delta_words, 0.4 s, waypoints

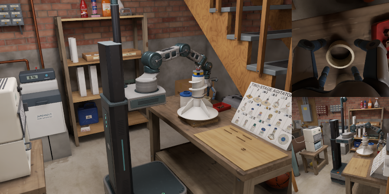R 460 666 1963, 0 100 0, -51 -1 -86, 115, tips 0 -67 157, 66 0 158, 0 67 158, -67 0 157. Base. Camera 712, -1 31 95, 100 5 0

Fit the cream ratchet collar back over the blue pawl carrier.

R down 19 ccw 1 close 25t500513500i488500500m500487500r512500500 B500500500
